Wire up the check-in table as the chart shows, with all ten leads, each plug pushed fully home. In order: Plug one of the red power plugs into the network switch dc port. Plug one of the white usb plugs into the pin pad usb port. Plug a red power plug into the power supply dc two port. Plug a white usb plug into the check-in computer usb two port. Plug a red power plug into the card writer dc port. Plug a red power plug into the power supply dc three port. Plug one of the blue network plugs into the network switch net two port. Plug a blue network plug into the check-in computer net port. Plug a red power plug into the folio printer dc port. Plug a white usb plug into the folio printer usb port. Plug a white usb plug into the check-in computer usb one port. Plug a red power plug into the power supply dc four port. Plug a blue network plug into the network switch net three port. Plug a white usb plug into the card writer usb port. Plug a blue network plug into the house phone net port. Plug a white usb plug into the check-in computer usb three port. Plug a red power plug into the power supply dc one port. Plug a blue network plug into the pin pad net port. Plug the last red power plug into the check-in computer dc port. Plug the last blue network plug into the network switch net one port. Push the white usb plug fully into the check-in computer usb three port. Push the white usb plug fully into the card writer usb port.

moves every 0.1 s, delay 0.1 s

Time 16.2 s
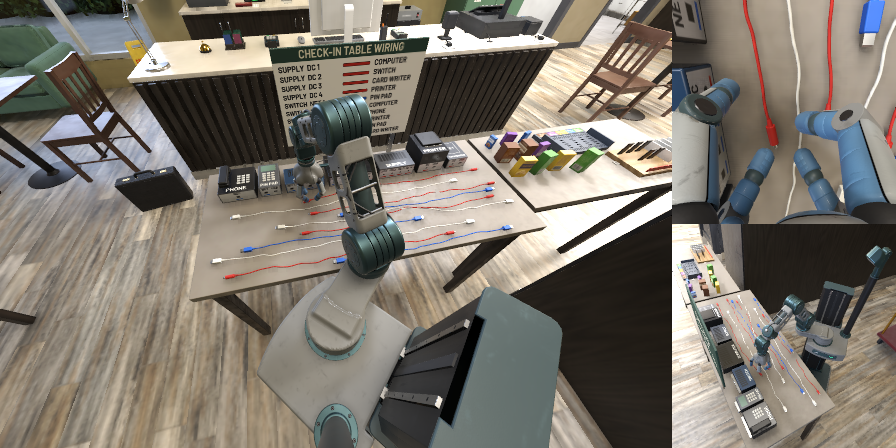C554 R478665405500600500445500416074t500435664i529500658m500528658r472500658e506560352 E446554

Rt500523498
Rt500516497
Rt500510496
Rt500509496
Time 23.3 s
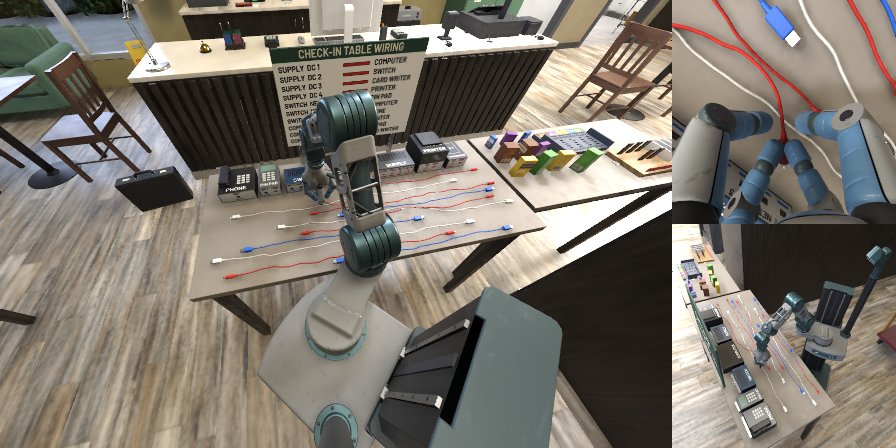C554 R488666403502600498401502486024t500471658i529500658m500514659r486500659e509558351 E446554

R508503503499528499500
R506503504499527499500
R503503506499527499500
R502504508499527499500
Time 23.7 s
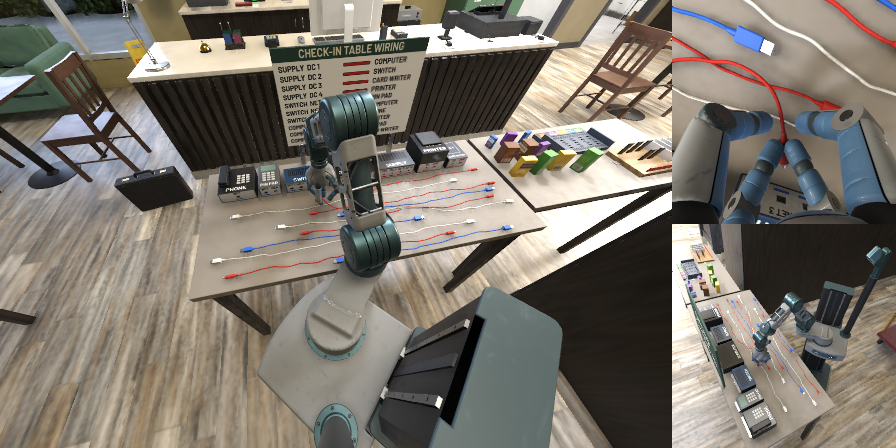C554 R491667405502600496404503527024t500471658i529500658m500514659r486500659e509559353 E446554

R498504510499525500500
R496504512500521500500
R497504511500513500500
R497504511
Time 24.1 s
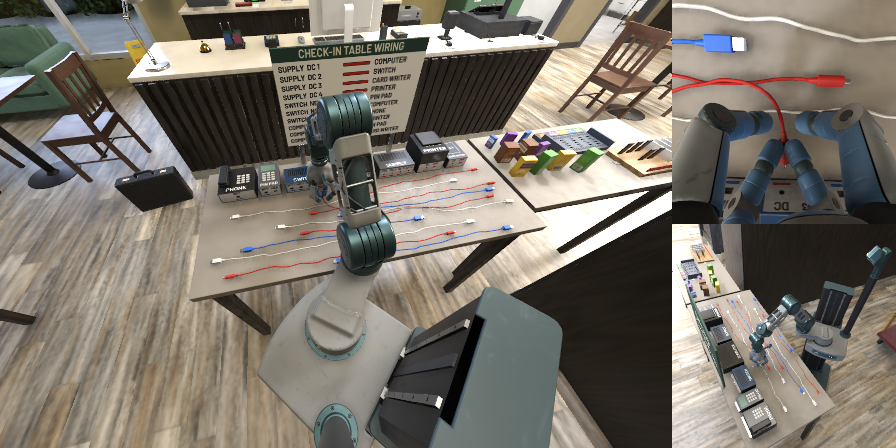C554 R489669410501600495416504555024t500471658i529500658m500514659r486500659e507561358 E446554

R498503507
hold
hold
hold
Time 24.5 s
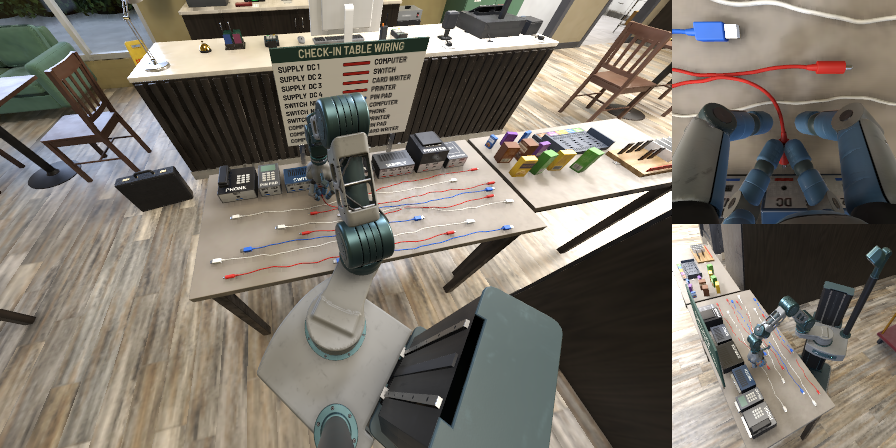C554 R489670411501600495416504554024t500471658i529500658m500514659r486500659e506563359 E446554

R499498506
R498497511500501500500
R497498511
R498499508
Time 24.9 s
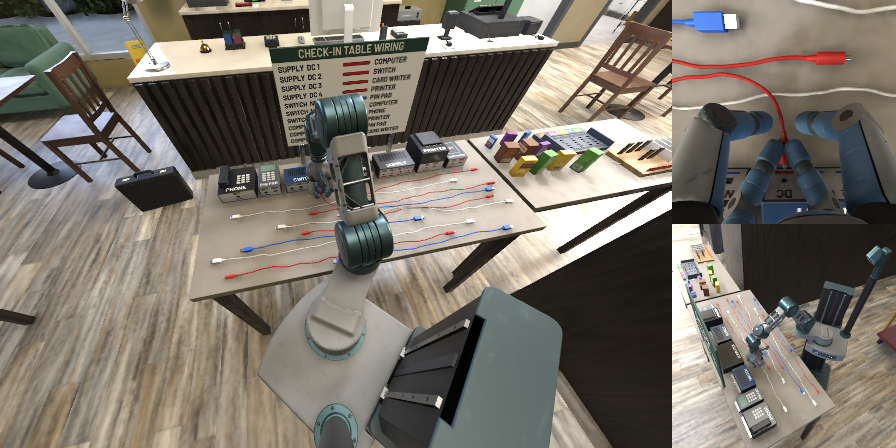C554 R488669415501600495417504555024t500471658i529500658m500514659r486500659e506564361 E446554

R499499504
hold
hold
hold
R500499503
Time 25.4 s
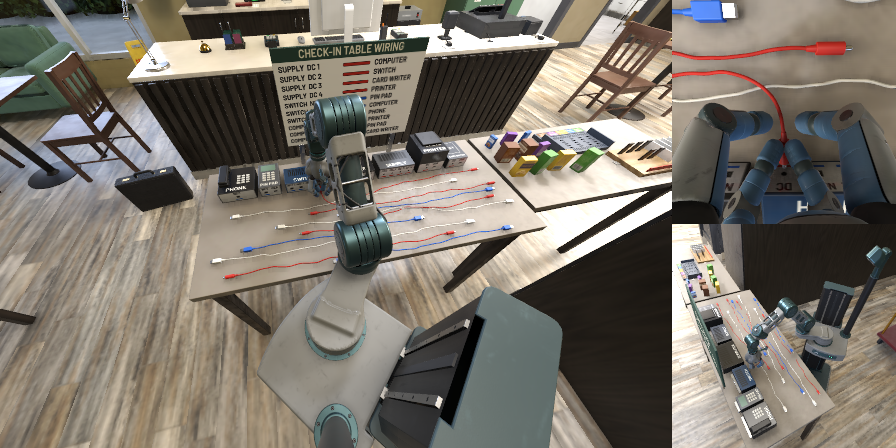C554 R488669416501600495417504555024t500471658i529500658m500514659r486500659e505564361 E446554

R499499505
R499499505
R499500504
R499500504
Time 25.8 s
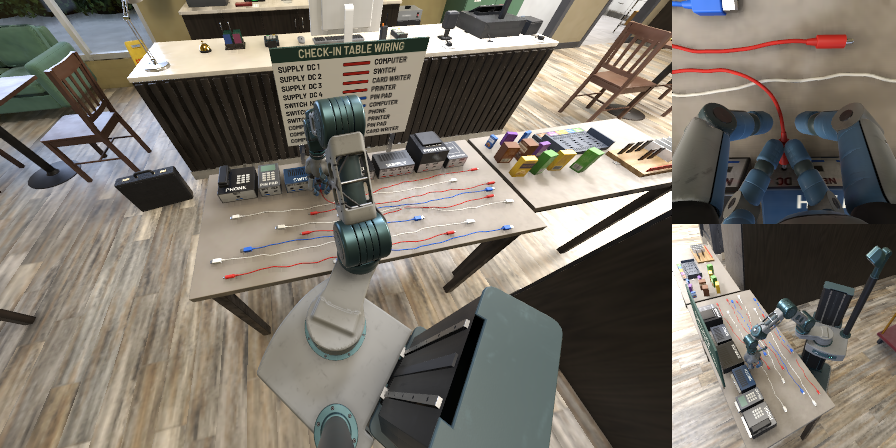C554 R488669418501600495417504555024t500471658i529500658m500514659r486500659e505565363 E446554

R499500503
R499499503
R499499503
R499500503
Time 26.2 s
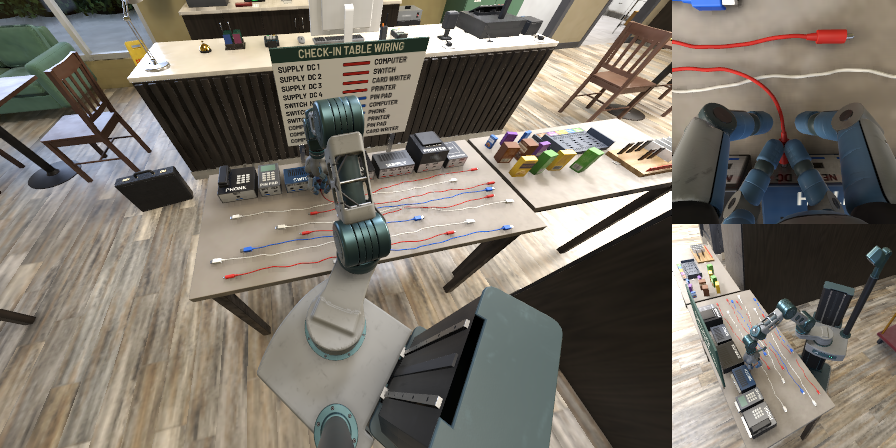C554 R487668419501600495417504555024t500471658i529500658m500514659r486500659e504566364 E446554

R499500503m500497497r503500497
hold
R500500503
R500500502m500493496r506500496
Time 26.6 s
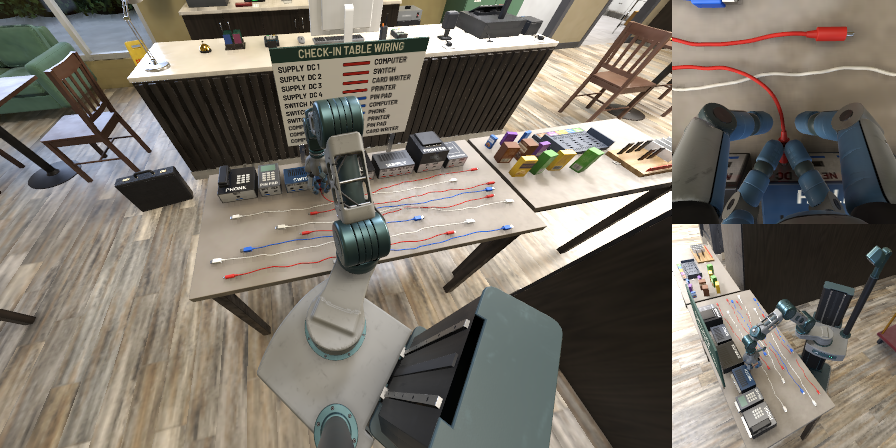C554 R487669420501600495417504555024t500471658i529500658m500514658r486500658e504566364 E446554

Rm500491496r509500496
Rm500489496r511500496
hold
hold
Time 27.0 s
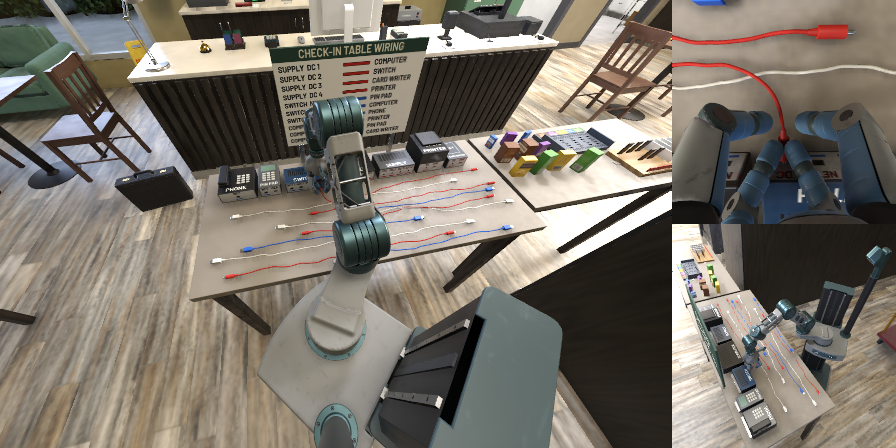C554 R487669420501600495417504555023t500471658i529500658m500514659r486500659e504566364 E446554

R499499501m500497499r503500499
R499499502m500495497r505500497
Rr507500496
Rm500497498r504500498
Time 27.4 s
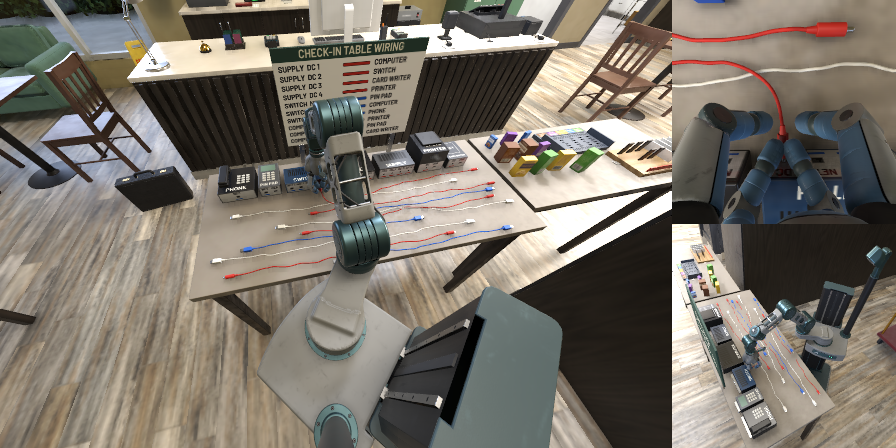C554 R487668420501600495417504555021t500471658i529500658m500511657r489500657e504566364 E446554

R500500500m500500499r501500500
Rm500501500r499500500
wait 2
Rt500504500i497500500m500507501r493500501
R500500499m500513500r487500500
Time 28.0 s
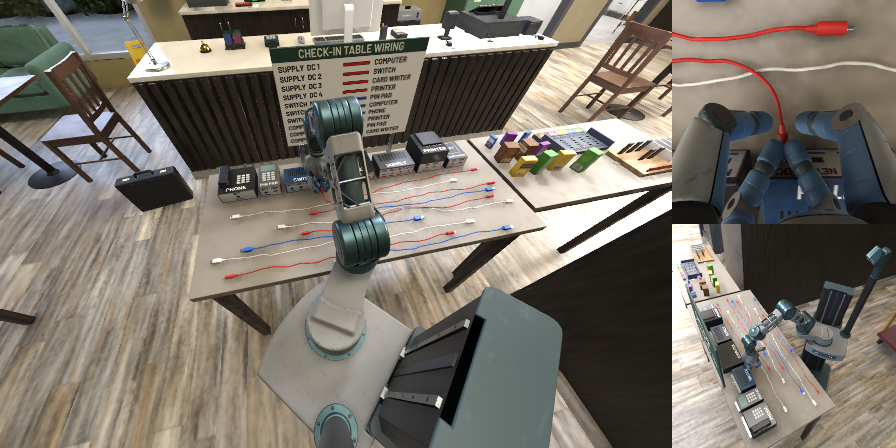C554 R487668420501600495417504555023t500472658i528500658m500513658r487500658e504566364 E446554

R501500496i497500500
R502500494
R503500492500499500500r497500500
R503502490499499500500
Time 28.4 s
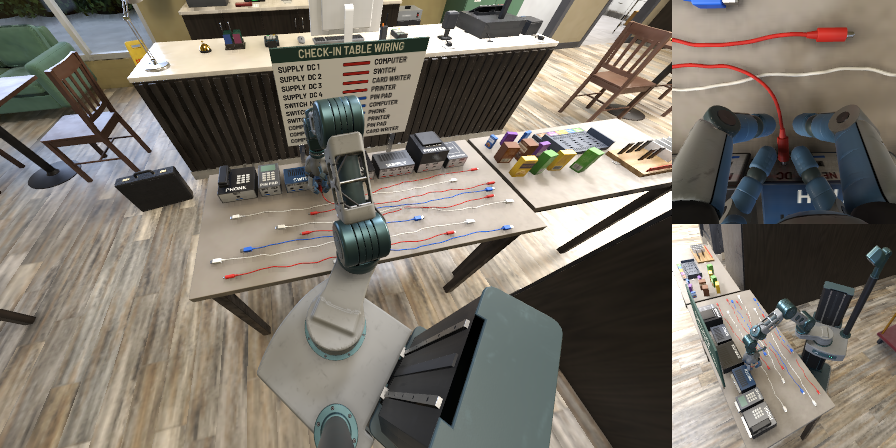C554 R488669417501600495416504554031t500475658i525500658m500525657r475500658e505565363 E446554

R502505491497499499500
R501508494495500499500
R500509498494500499500
R501509500495500499500
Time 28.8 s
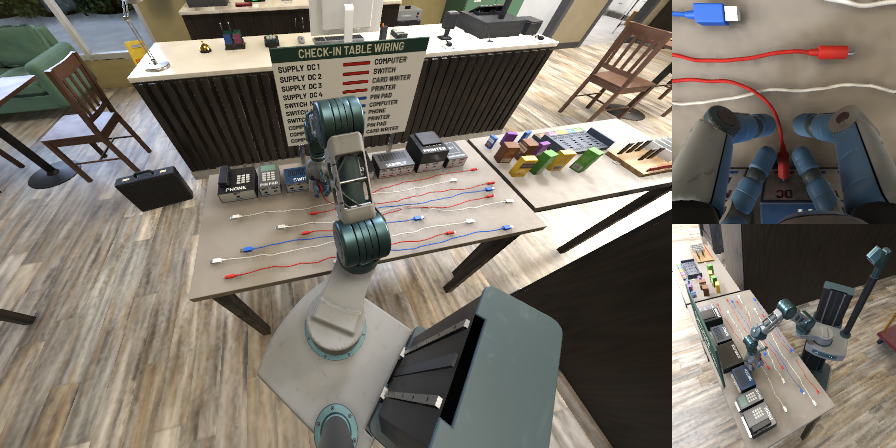C554 R488671415502599489416508554031t500475658i525500658m500525657r475500658e504567365 E446554

R500505500
R499502500
hold
hold
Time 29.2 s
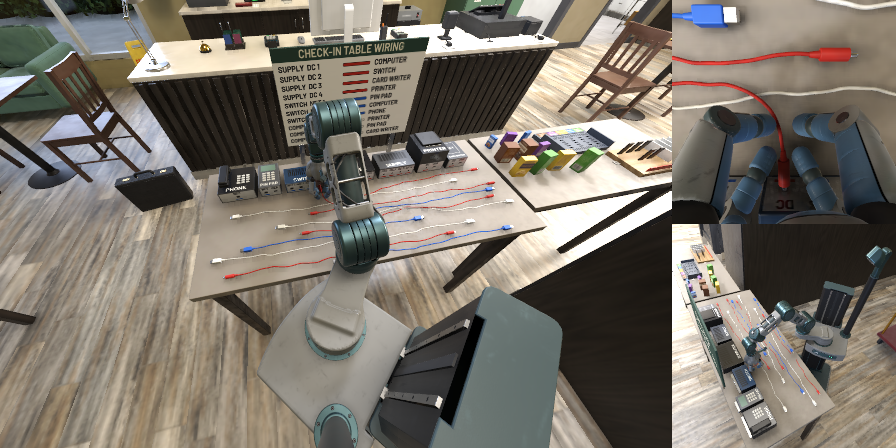C554 R488673415503599487416509554031t500475658i525500658m500525657r476500657e504568366 E446554

R501503500
R501504500r499500500
R501504500
hold
Rr498500500
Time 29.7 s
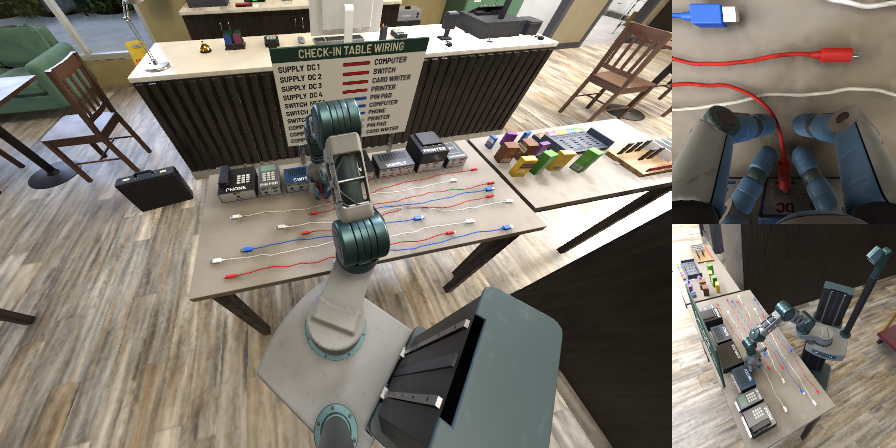C554 R489674415503599488416509554031t500475658i525500658m500525657r476500657e504568366 E446554

hold
Rm500494501r500500501
Rr506500501
hold
Rm500494500r505500500
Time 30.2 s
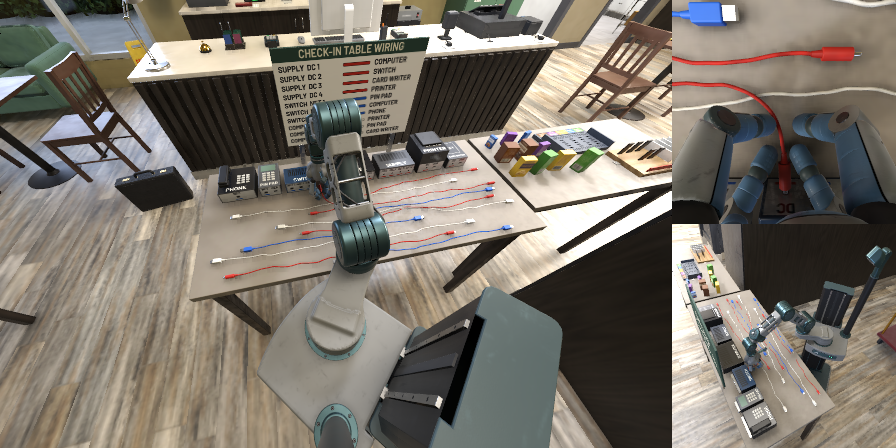C554 R489674415503599487416509554026t500475658i525500658m500520658r481500658e504568366 E446554

Rm500494500
R500500500499500500500m500494500
Rm500494500
Rm500494499
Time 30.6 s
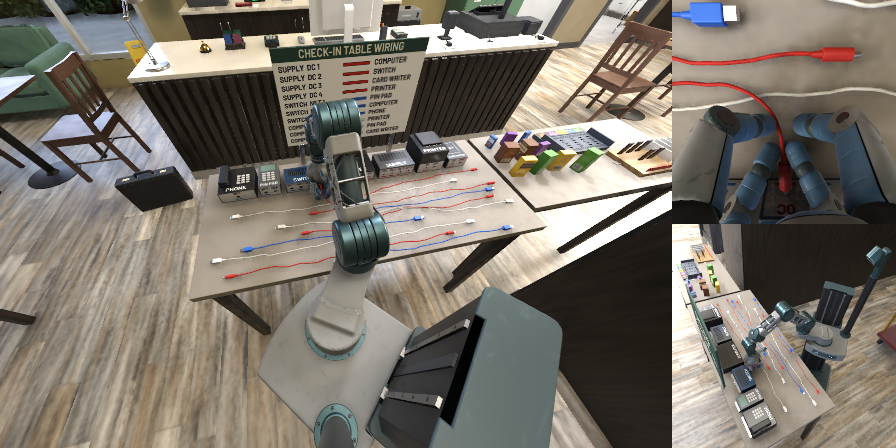C554 R489674415503599486416510554020t500475658i525500658m500514659r482500658e504569367 E446554

hold
hold
R500497501
R499495502m500497499
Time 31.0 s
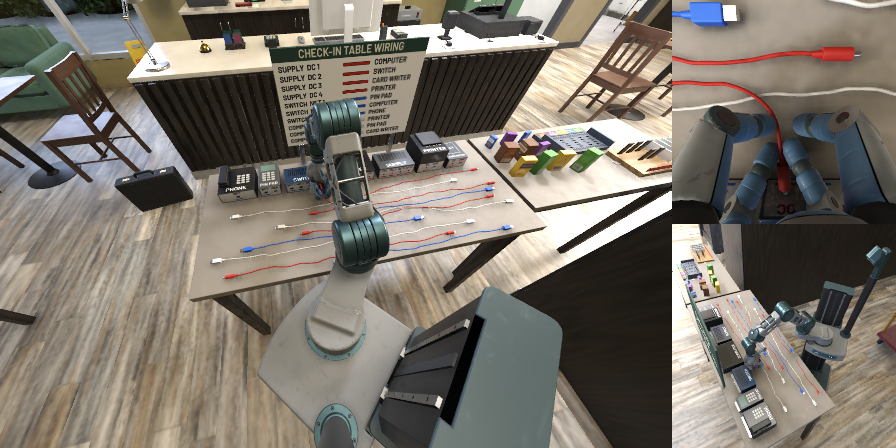C554 R489673415503599486416510554016t500475658i525500658m500510658r482500658e504569367 E446554

R499494502503500501500
R499495502506500501500m500497499r501500500
R499496503509500502500m500498499r503500500
R498499504511500502500m500499499
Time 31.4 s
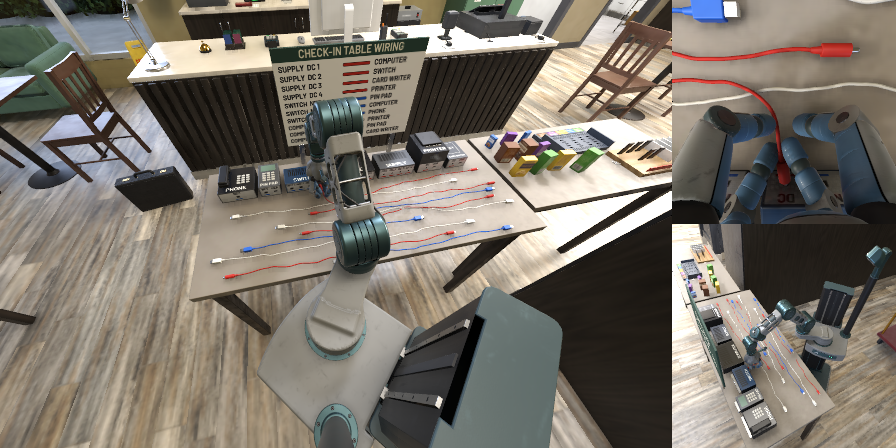C554 R488672416501600493416505554014t500475658i525500658m500508657r482500658e505566364 E446554

R498500505511500502500m500501500r504500500
R498500507509500502500m500502500
R497501508506499502500m500503501
R496502510503499501500
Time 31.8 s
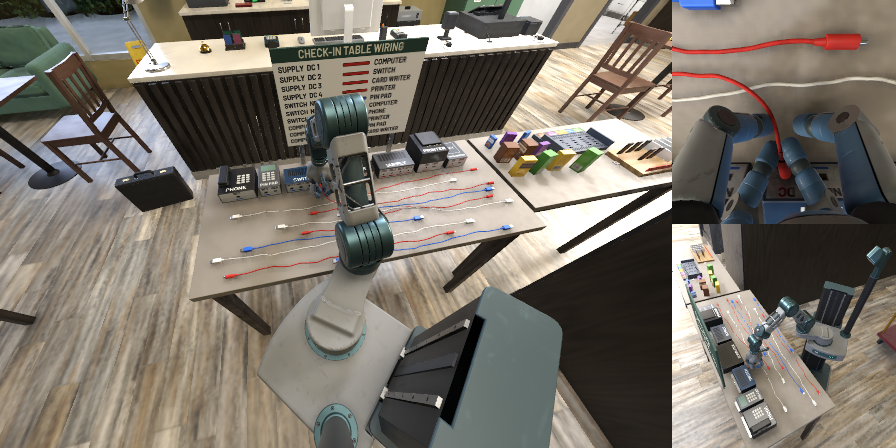C554 R489672417499600505416497555014t500475658i525500658m500508656r484500659e506563360 E446554

R496502511m500502502
Rm500504503
R497498504m500506503
R498497499m500506503
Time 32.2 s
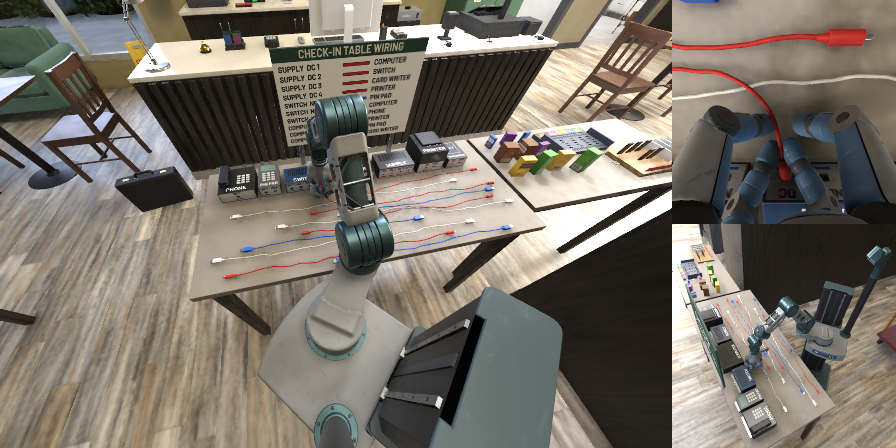C554 R488673417499600505416496554016t500475658i525500658m500510658r485500659e506563360 E446554

Rm500506502
hold
R499499501
hold
Rt500499500m500511499r489500499
R500500500t500498500i501500500m500518498r485500498
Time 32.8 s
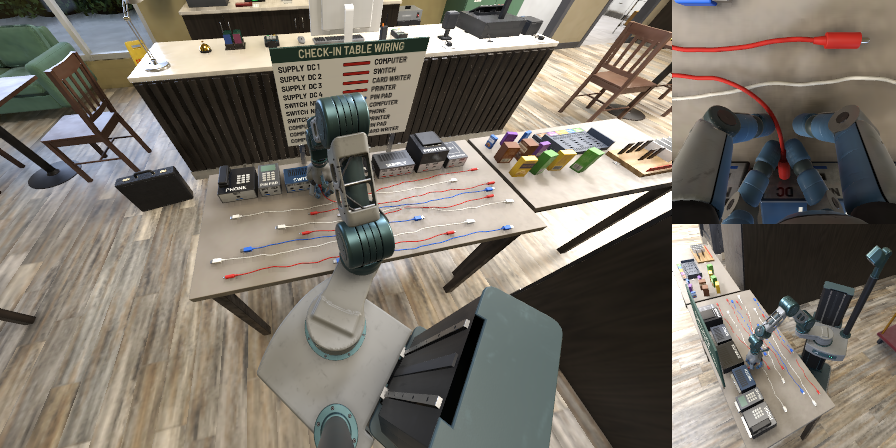C554 R488672417499600506416496554021t500475658i525500658m500515659r484500659e506563359 E446554

R500501499m500518497r485500498
R501500495
R501499494498500500500i501500500m500502500r499500500
R501497497489500498500m500497501r503500501
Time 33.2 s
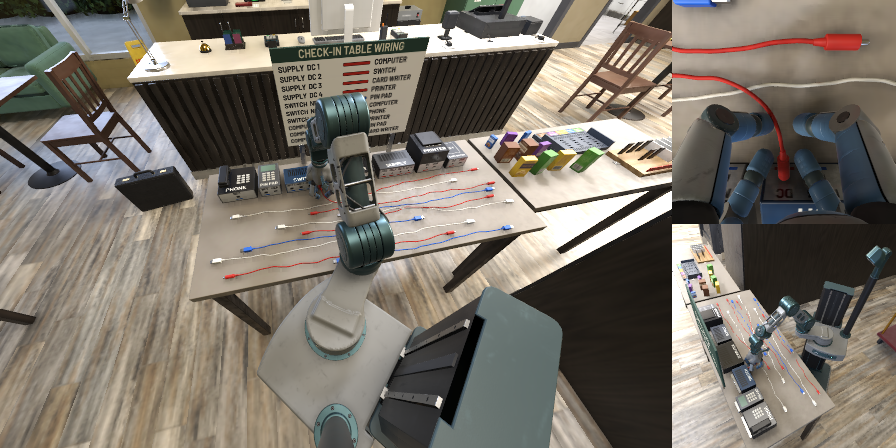C554 R488672415499600506416496554039t500473658i526500658m500531656r470500657e507562358 E446554

R500497500481500496500m500496501
R499498501485500496500
Rr501500500
hold
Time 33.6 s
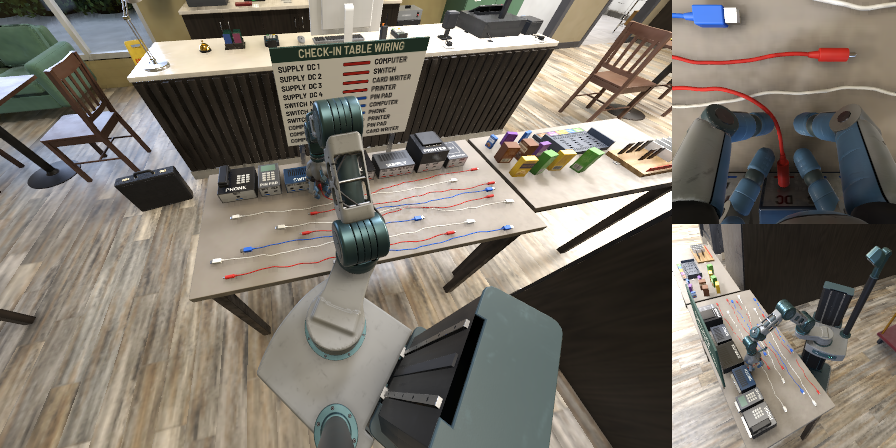C554 R489671414503599487416509553035t500473658i527500658m500527657r473500658e504567365 E446554

hold
Rt500500499m500499500r501500500
Rm500494501r506500501
hold
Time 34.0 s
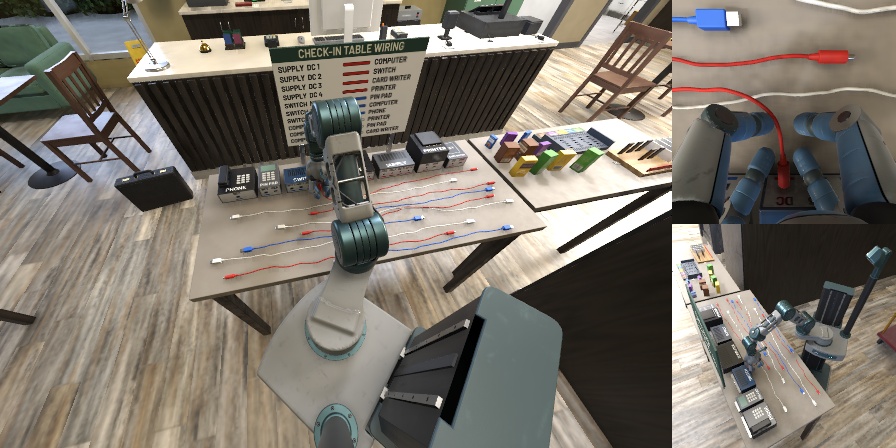C554 R489671415503599487416510554035t500473657i527500658m500527657r473500658e504567365 E446554

Rm500494501r506500501
Rm500494500r506500500
Rm500494500r506500500
Rm500494500r506500500
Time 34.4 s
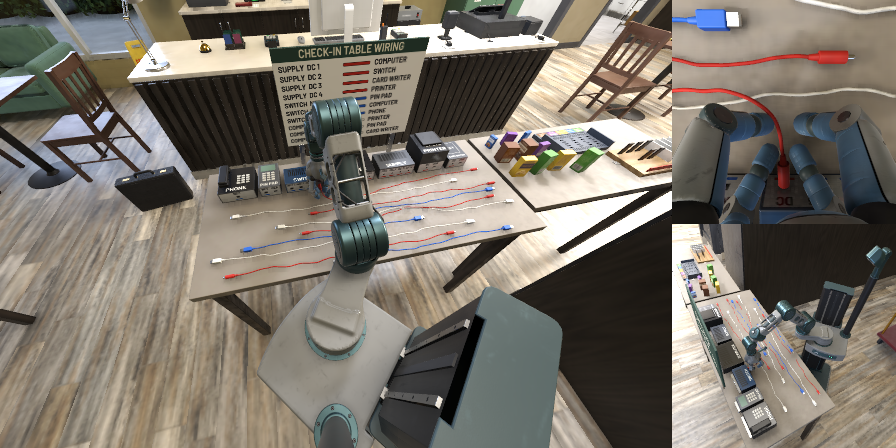C554 R489671415503599487416510554026t500473657i527500658m500519658r482500659e504567365 E446554

Rm500494500r506500500
Rm500494500r507500499
Rm500494499
hold
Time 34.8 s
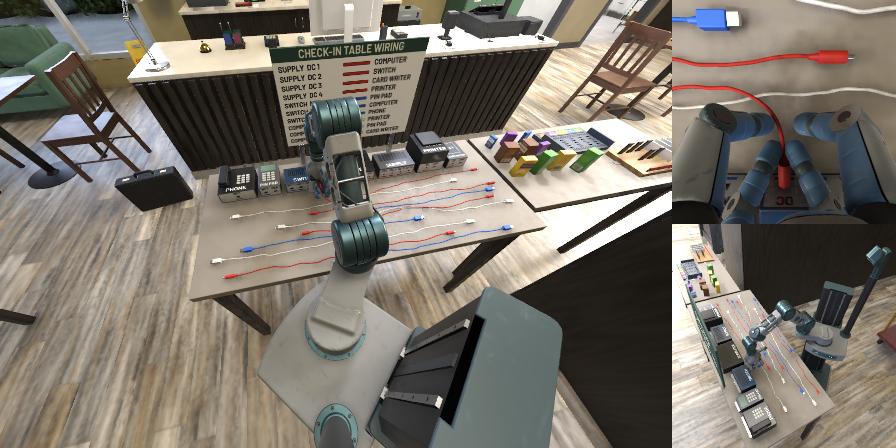C554 R489671415503599487416510554021t500473657i527500658m500513659r486500660e504567365 E446554

Rm500492497r505500498
Rm500489496
Rm500488495
R500500502499500500500m500487494
R500500504500500500500r509500496
R500501505503500501500r512500494
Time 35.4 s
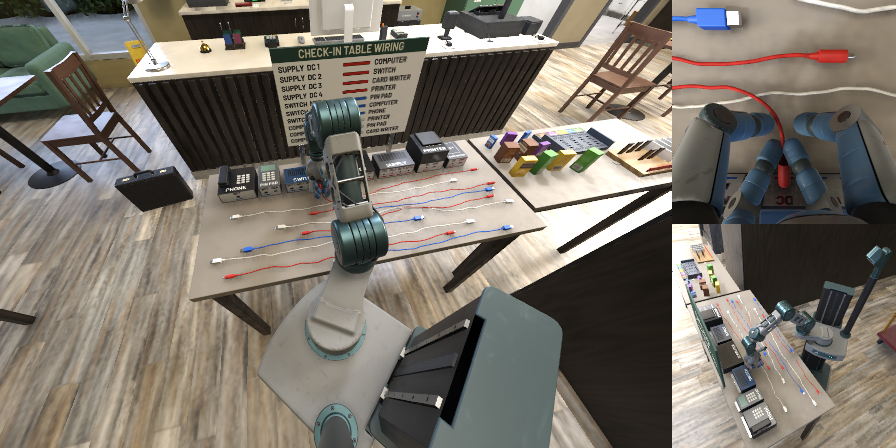C554 R489671415503599486416510553019t500473657i527500658m500511659r487500659e503568366 E446554

R499500505506500502500m500490494r513500493
R498499506509500502500m500491495r513500493
R497500507512500502500m500492495r513500493
R497500508512500503500r513500493
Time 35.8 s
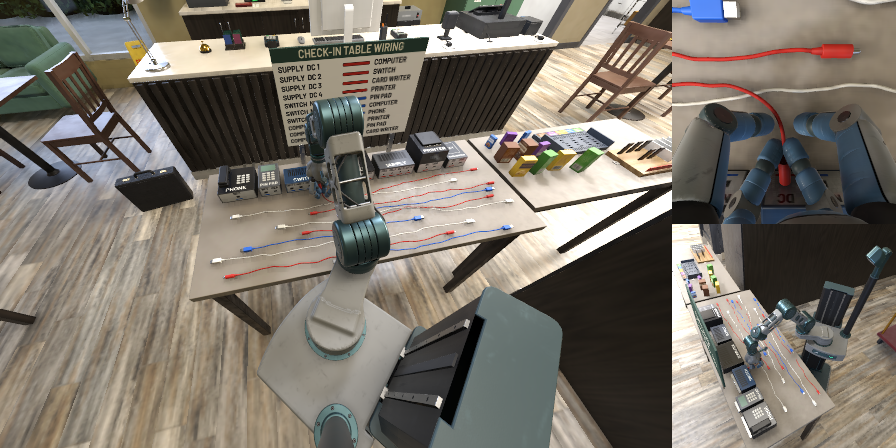C554 R488672417500600499416501554018t500473657i527500658m500510658r488500659e505565363 E446554

R498500509510500502500
R498500510
R497500512504501501500m500499500r504500499
R498500513m500499499r506500497
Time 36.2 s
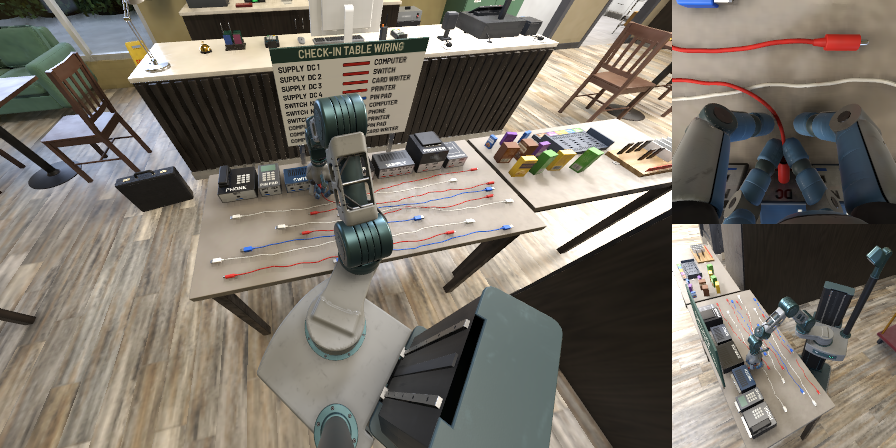C554 R488673417499600504416498554018t500473657i527500658m500510658r488500659e505563361 E446554

Rr509500496
R500498506r513500494
R501497501m500501501r513500493
R501497501m500502501
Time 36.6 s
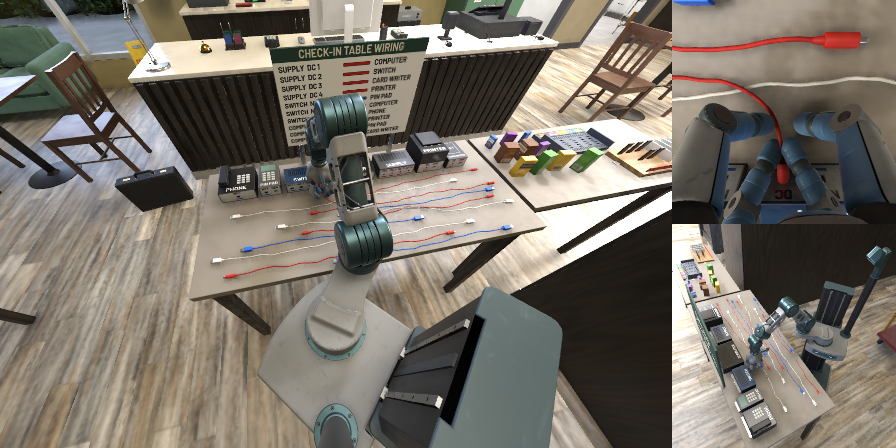C554 R488673417499600505416496554017t500473657i527500658m500509657r486500659e506563360 E446554

R500498502501500500500
hold
hold
Rt500498501i502500500m500523500r483500498
R501499502m500526499r480500496
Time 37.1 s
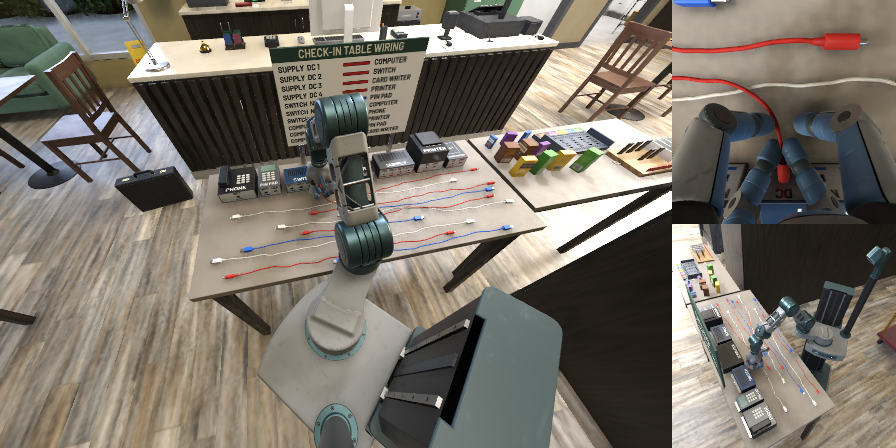C554 R488673417499600506416496554027t500473657i527500658m500519658r481500658e506563359 E446554

Rm500527498r478500496
Rm500508500r492500499
R500499499m500498501r501500501
R500499498m500493501
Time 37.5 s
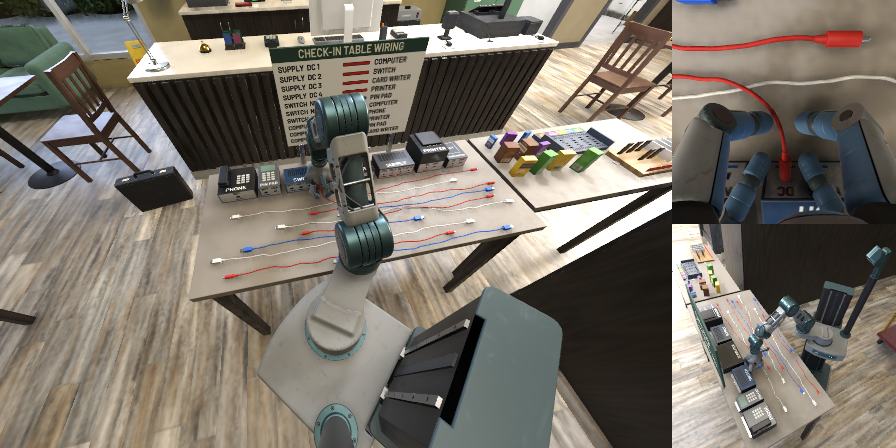C554 R488672417499600506416496554042t500472658i528500658m500532657r469500657e506562359 E446554

R500499497
R500498497r502500501
R500493495
R501487492
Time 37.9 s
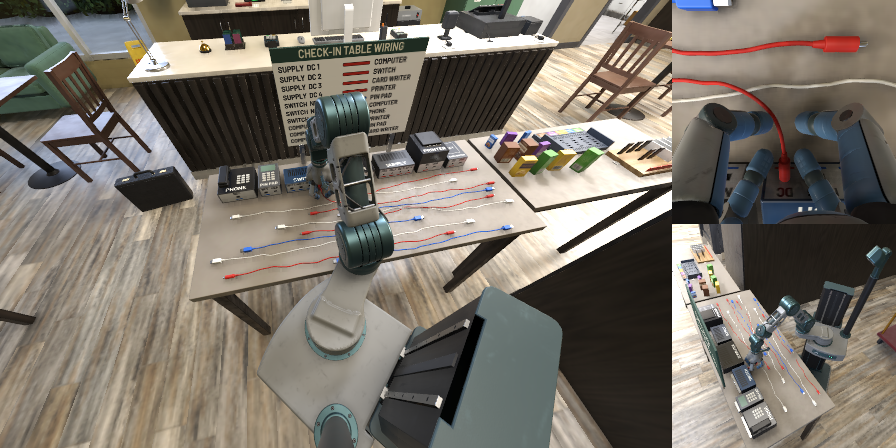C554 R488670415499600506416496554038t500472658i529500658m500528657r471500658e507561357 E446554

R497485484500499500500
R488486475
R477490470499492500500
R467494471499481500500e492495485
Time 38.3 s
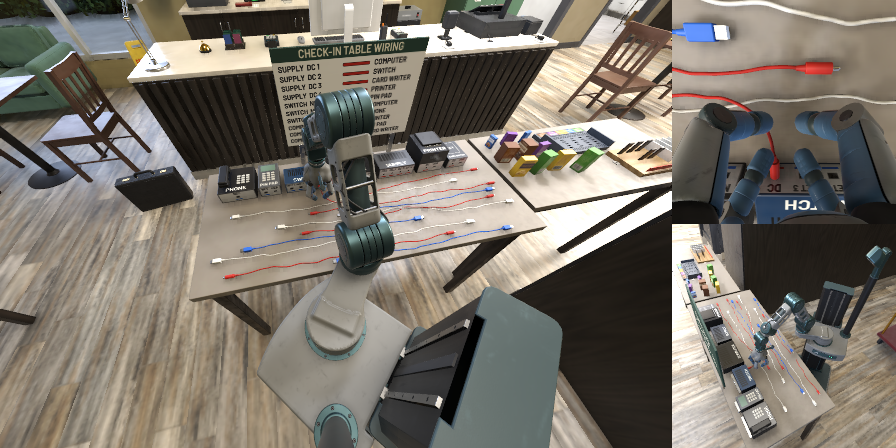C554 R484665406498600506414495550038t500472658i529500658m500528657r471500658e506556350 E446554

R460497477498473499500
R457498483498471499500
R452500488499471499500
R452500489499471500500
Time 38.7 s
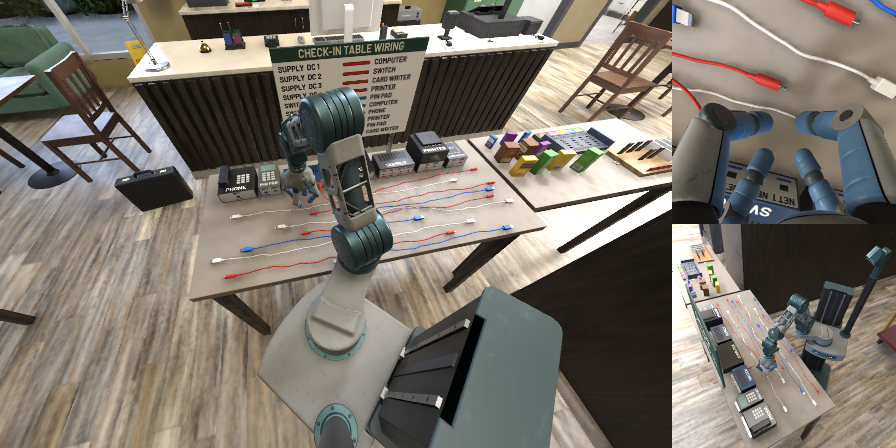C554 R465664398498600504401497511038t500472658i529500658m500528657r471500658e499556347 E446554

R453500490499471500500
R452500491499471499500
R451500491499470499500
R451500492500471499500
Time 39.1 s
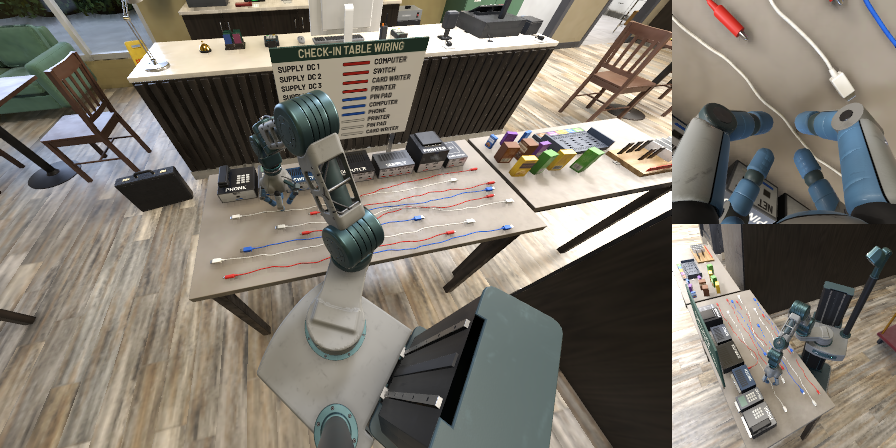C554 R442664394498600501407498463038t500472658i529500658m500528657r471500658e487559349 E446554

R452500492500471499500
R451500491500471499500
R452500492500472499500
R456500493500475500500
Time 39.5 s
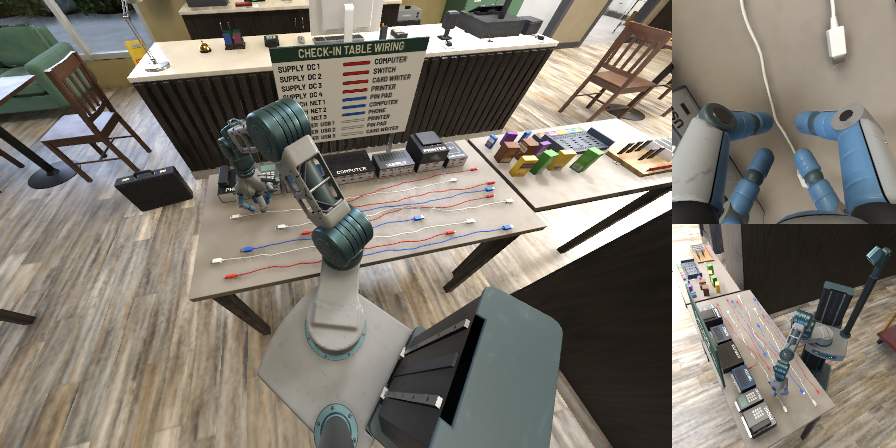C554 R422664390500600500430500428038t500472658i529500658m500528657r471500658e472563350 E446554

R463500494500479500500
R472500495500484500500
R482500497500490500500
hold
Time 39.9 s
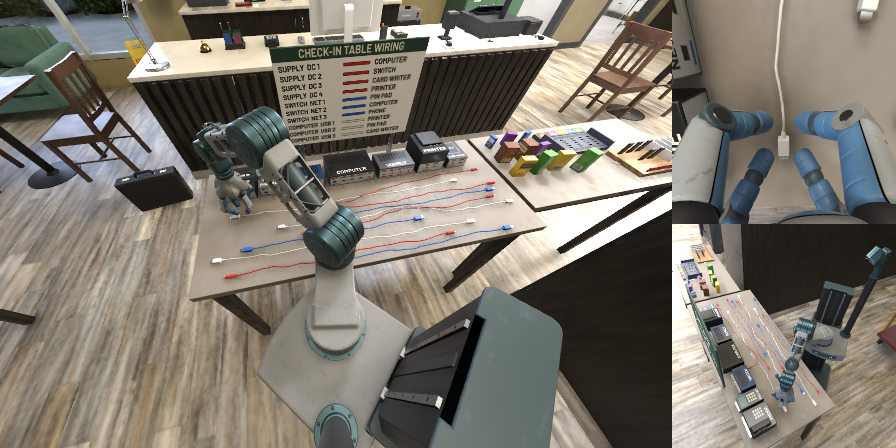C554 R411664388500600499447500415038t500472658i529500658m500528657r471500658e464567350 E446554

R499499500
hold
R500500500
R499506500
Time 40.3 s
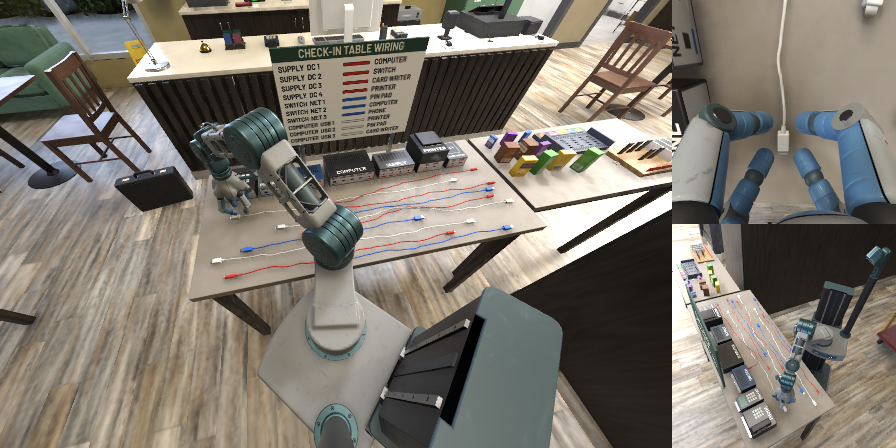C554 R411664389500600500446500416038t500472658i529500658m500528657r471500658e463567350 E446554

R497515499500500501500
R496520499500501501500e497510504
R496520499500501501500
R498517499
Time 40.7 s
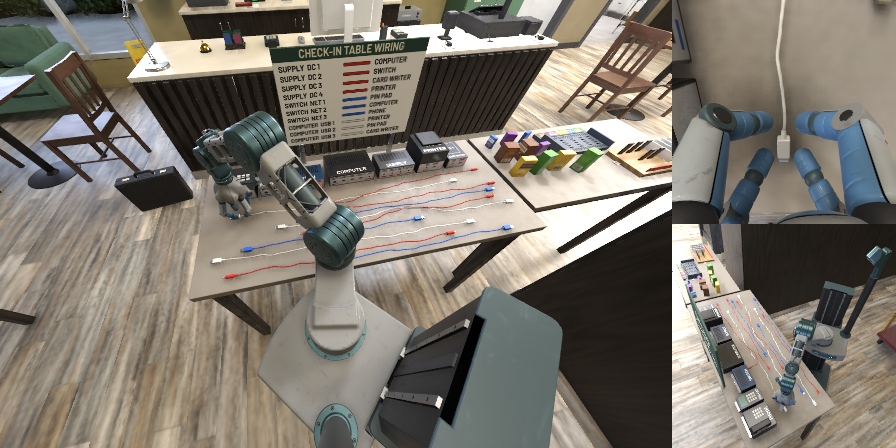C554 R410673388499600499446499416038t500472658i529500658m500528657r471500658e461571352 E446554

R499513500500500501500
R500508500
hold
hold
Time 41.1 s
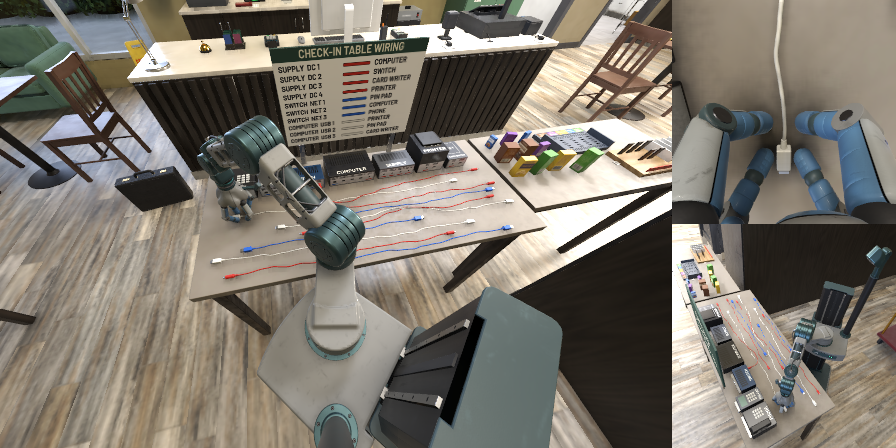C554 R410676388498600499446499416038t500472658i529500658m500528657r471500658e461572353 E446554

hold
Rm500494501r506500501
hold
Rm500494501r506500501
Rm500493500r507500499
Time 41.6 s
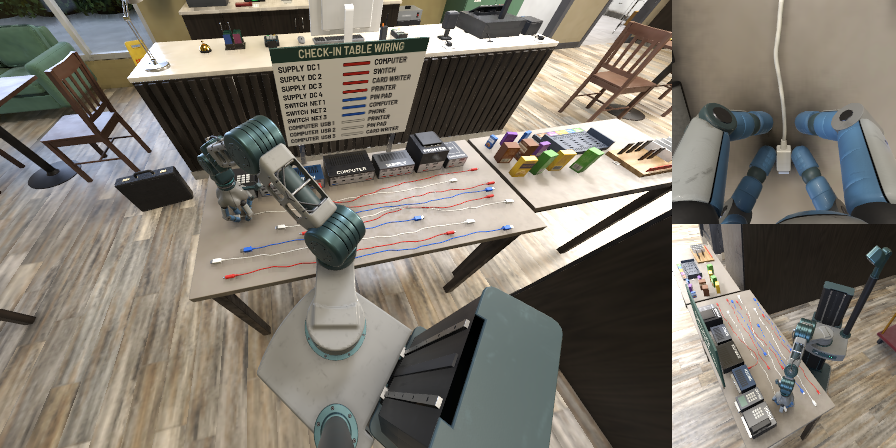C554 R410675388498600500446499416033t500472658i529500658m500523658r477500659e461572353 E446554

Rm500492499r509500498
Rm500492499r511500497
Rm500490497r512500496
Rm500488495r513500494
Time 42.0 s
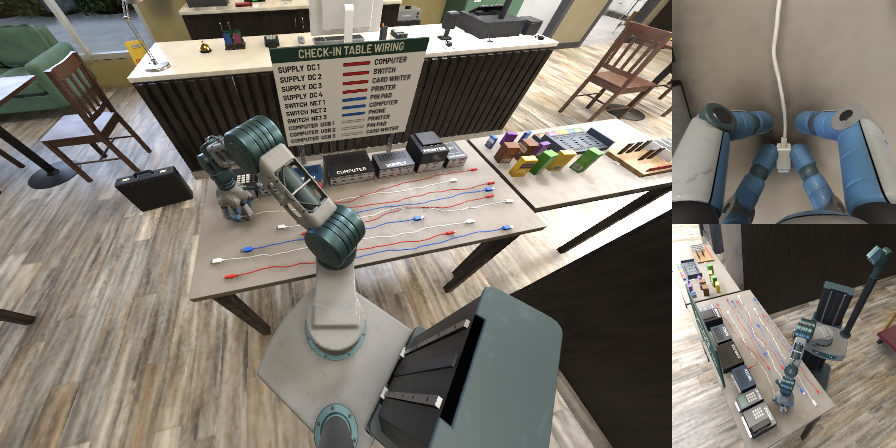C554 R410675388498600500446499416031t500472658i529500658m500521660r479500659e461572353 E446554

Rm500487494r513500494
Rr513500494
hold
hold
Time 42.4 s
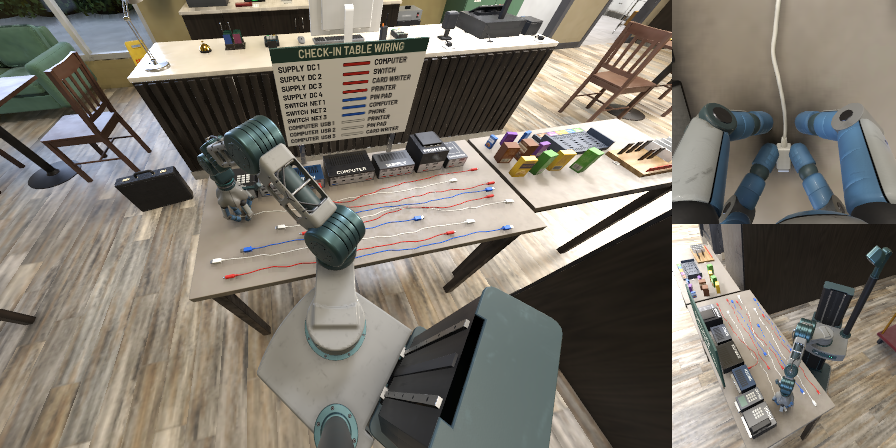C554 R410675388498600499446499416030t500472658i529500658m500521659r479500659e461572353 E446554

R500496500
R500491500
R500485500500501500500
R501481499500504500500
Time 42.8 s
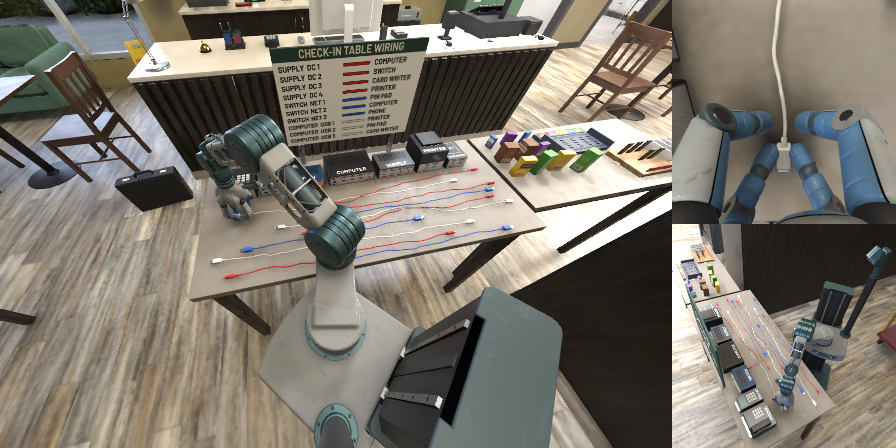C554 R410671388498600499444499417030t500472658i529500658m500521659r479500659e462571352 E446554

R503475498500512500500
R506472497500520500500
R512471497500525500500
R519473498500527500500
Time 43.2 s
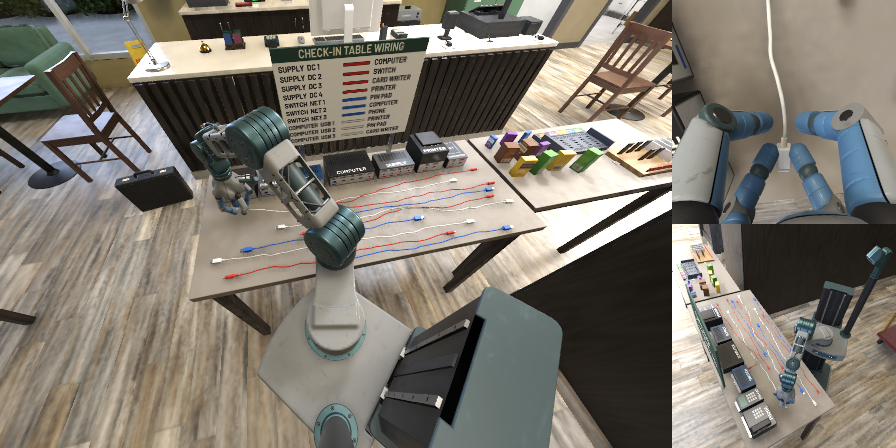C554 R413661387498600500426499433030t500472658i529500658m500521659r479500659e467564348 E446554

R527481500500528500500
R531490502499529499500
R533498504499529499500
R534503506500529500500
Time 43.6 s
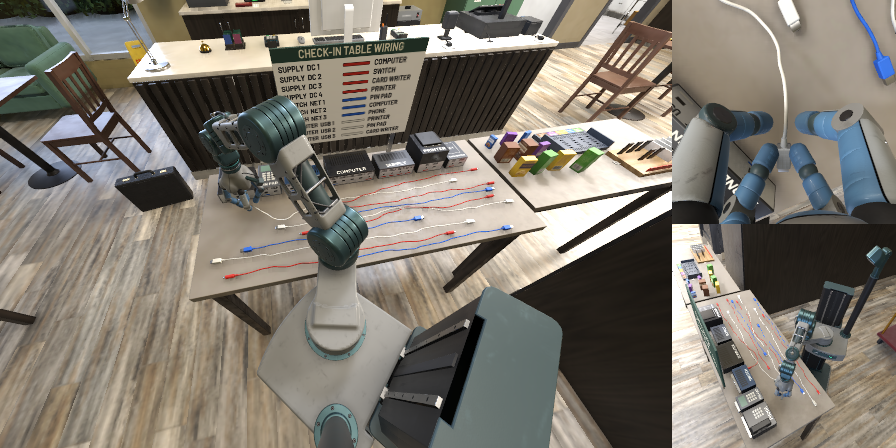C554 R425655388498600501405499470030t500472658i529500658m500521659r479500659e476559346 E446554

R534507507500528500500
R532510507499528500500
R528515508499529499500e514502505
R525519509500529499500
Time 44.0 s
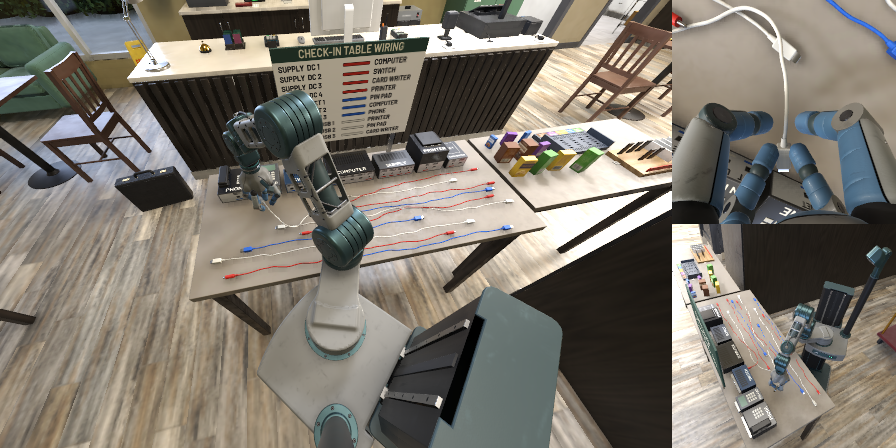C554 R439660391499600501401499512030t500472658i529500658m500521659r479500659e483557347 E446554

R519521512500528500500
R511521515500526500500
R502516519500520500500
R497511522500512500500
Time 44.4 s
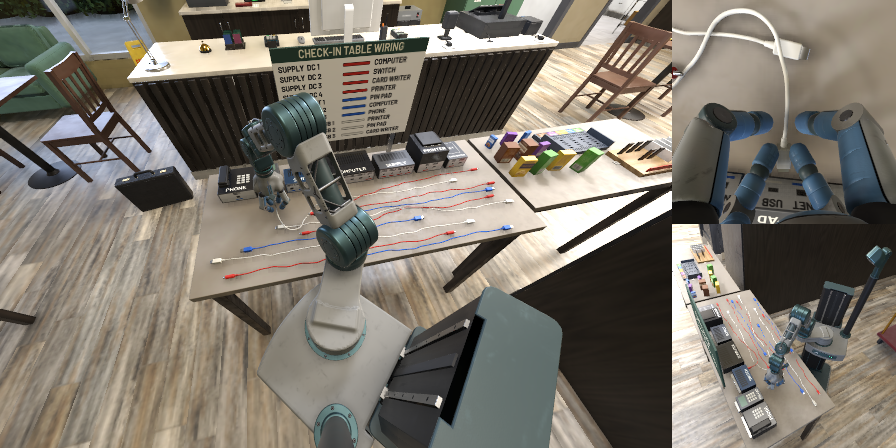C554 R444669398500600501413499549030t500472658i529500658m500521659r479500659e483561352 E446554

R496507519500505500500
R497505514
R498502507501500500500
hold
